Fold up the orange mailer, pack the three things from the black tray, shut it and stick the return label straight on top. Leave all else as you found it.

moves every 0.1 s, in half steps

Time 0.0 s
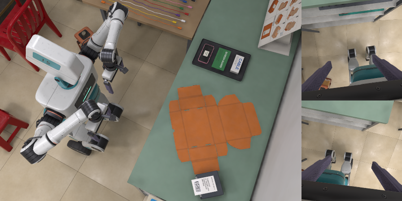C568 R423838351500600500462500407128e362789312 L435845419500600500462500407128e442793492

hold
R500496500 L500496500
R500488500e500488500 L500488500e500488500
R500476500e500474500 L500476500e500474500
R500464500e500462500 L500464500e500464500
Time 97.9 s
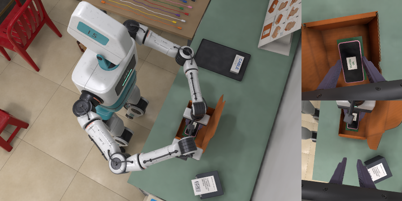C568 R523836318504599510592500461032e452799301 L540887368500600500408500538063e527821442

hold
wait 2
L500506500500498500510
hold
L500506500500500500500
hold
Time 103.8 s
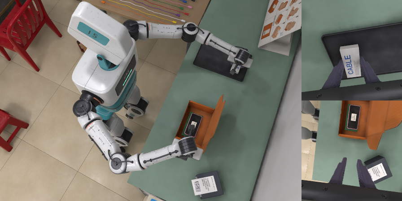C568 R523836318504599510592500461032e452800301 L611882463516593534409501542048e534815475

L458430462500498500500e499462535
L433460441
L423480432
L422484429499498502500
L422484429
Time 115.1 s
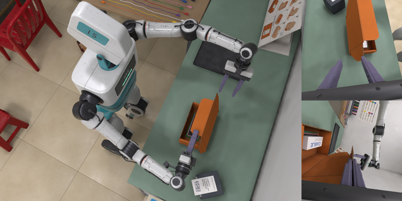C568 R538838347537500593488401505002e454855327 L579837396478591464407492535060e532790460

R509484497517500545500
R512482495520500548500
R512484495520500550500
R514484494520500550500
R516486495520500550500
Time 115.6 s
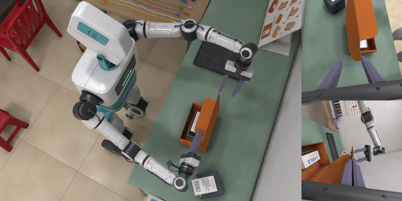C568 R542834345537500593538409485002e457851325 L579837396478591464407492535060e532790460

R517486493520500550500
R517486493520500550500
R519488493520500550500
R514490494517500539500
hold
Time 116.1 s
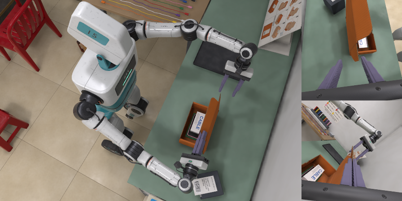C568 R546831343537500593571435472002e461844323 L579837396478591464407492535060e532790460

hold
R500500500500500500500
hold
hold
R500500500500500500530 L488500505497502495472e505490545
L474498511495504488500
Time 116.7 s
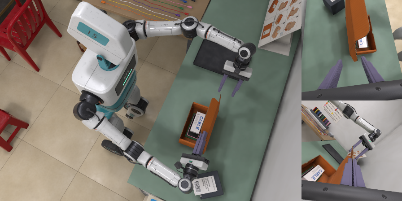C568 R547831343537500593571435472002e461844323 L578837397481591464407494536060e532789464

R497498501 L468496515496504486500
R489498476 L479498508497502491500
R478500443 L491500501
R481502446493504508500
R494502473486508519500
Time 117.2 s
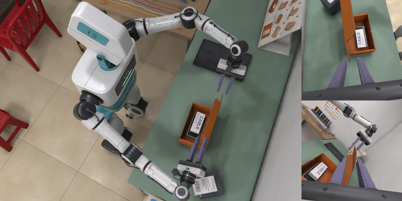C568 R543831334539505592573438472032e459841319 L574837398486591462407501537032e532788477

R503500490480510525500
R505500491479510527500
R504500489479512527500
R504500489480512525500
R501500490480510525500
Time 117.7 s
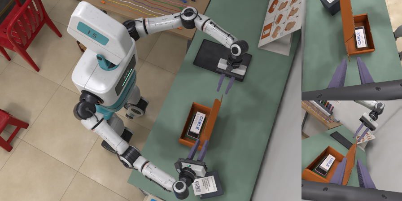C568 R544831332544533584584452475032e458838315 L574837398485591462407500537032e532788477

R501500490480510525500
R502500488479510527500
R500500487479510527500e500460479
R500504487480510525500e500460479
R500510487480510525500e502462486
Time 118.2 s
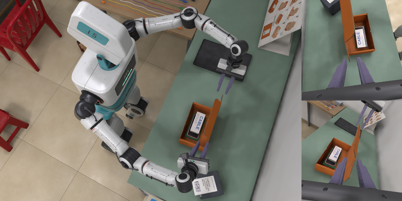C568 R544831328540559571592469474032e459829311 L574837398485591462407500537032e532788477

R499512489479510527500e507458490
R498512487479510527500e510458495
R498512487480510525500e515460500
R498512487480510525500e513460504
R498512487478510524500e513456504
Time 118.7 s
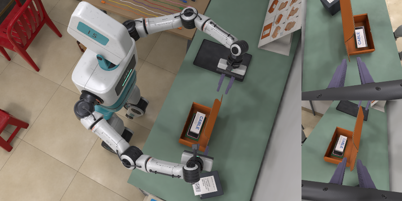C568 R544835325528579554594487470032e462818310 L574837398485591462407500537032e532788477

R498510487478510524500e516454509
R498510487479512527500
R498508487480512525500
R497506491486506517500
R497502497494502506500
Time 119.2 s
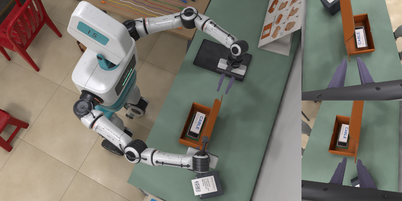C568 R543837322515591538593500463032e467807315 L574837398485591462407500537032e532788477

hold
hold
R518512497497500495500 L512512489497500495500
R530524497497500491500 L522524477497500491500
R526532504498500493500 L516532476498500493500
